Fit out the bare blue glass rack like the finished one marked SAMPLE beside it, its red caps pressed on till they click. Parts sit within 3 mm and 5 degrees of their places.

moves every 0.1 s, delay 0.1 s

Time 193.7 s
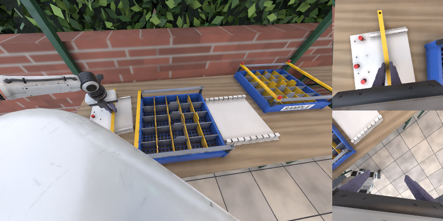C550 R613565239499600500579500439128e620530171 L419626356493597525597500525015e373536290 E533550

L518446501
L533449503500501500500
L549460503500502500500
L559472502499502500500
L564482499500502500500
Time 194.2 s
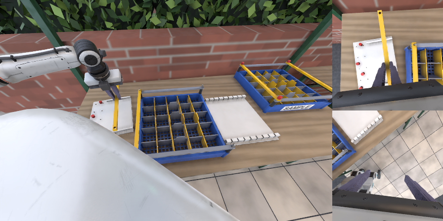C550 R613565239499600500579500439128e620530171 L436600357494596526597500523015e376535296 E533550

L566488495500503500500
L566493490500503500500e544487544
L566497488500503500500
L566499488500503499500
L566501488500502499500
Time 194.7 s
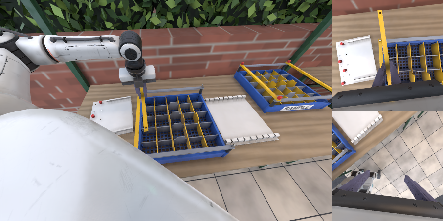C550 R613565239500600500579500439128e620530171 L472595353494596526598501518015e399529322 E533550

L566500490500502499500e562493527
L567500491500503499500e564494521
L567500492e564494514
L567500492501502499500
L567499493501502499500
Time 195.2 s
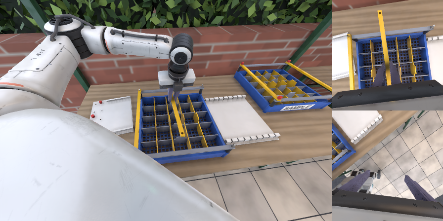C550 R613564239499600500579500439128e620529171 L509595348495597526599501515015e434525336 E533550

L567500493500502499500
L567500493500502499500
L566500493501502499500e561502485
L561502494501502499500e557501480
L552505496
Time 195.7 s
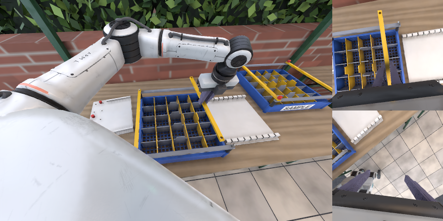C550 R613565239500600500579500439128e619530171 L545596343496597526599501513015e470527332 E533550

L536510498
L521512499
L510512501
L504509501500501499500
L501506501
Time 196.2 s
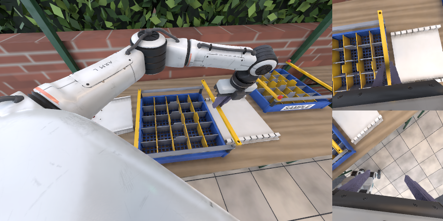C550 R613564239499600500579500439128e620530171 L560601342496596526599500512015e487530324 E533550

L500503501
hold
L499501500
hold
hold
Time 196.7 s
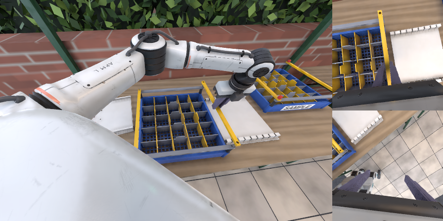C550 R613564239499600500579501439128e620530171 L560602342497597526599500511015e487531324 E533550

hold
L500501501
L500502501
L500503500501501501500
L500504500
L500505500500500500500
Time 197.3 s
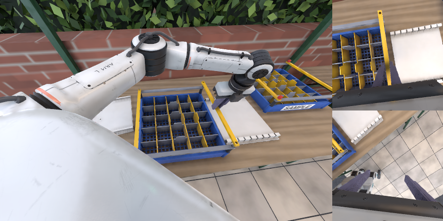C550 R613564239499600500579500439128e620530171 L560603342497596527599501510015e487531324 E533550

L499507500
L499510500
L500511500
L500509500
L500506500
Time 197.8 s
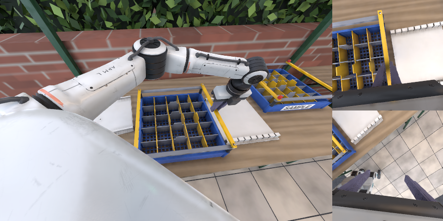C550 R613564239499600500579501439128e620530171 L559608342497596526599500511015e487534324 E533550

hold
hold
L500501500500500500515
hold
hold
L500500500
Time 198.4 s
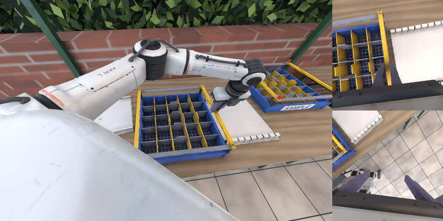C550 R613564239499600500579501439128e620530171 L560609342497597526599500511025e487535324 E533550

L500498500
L500490500
L498480500
L487468500499499500500e486481508
L474462500498497500500e475476513
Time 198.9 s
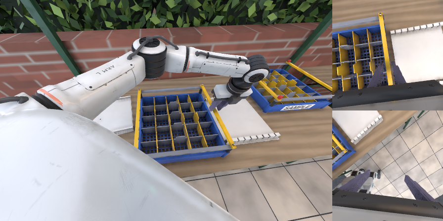C550 R613564239499600500579501439128e620530171 L559605342497596526599500511030e486533324 E533550

L455474500497495499500e458482520
L440490499495493499500
L433498499494492499500
L431501499494491499500
L431502498493491499500
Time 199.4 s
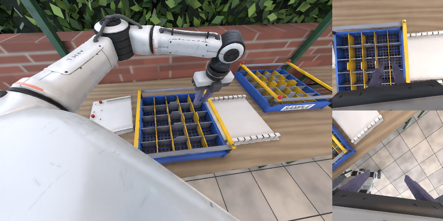C550 R613564239499600500579501439128e620530171 L534594342497598520598499521030e461526335 E533550

L432503498493491499500e432504501
Re500500500 L432503497492490499500e433503494
L433503495492489499500e433505487
L433504494491487498500e431507479
L433503494491486497500
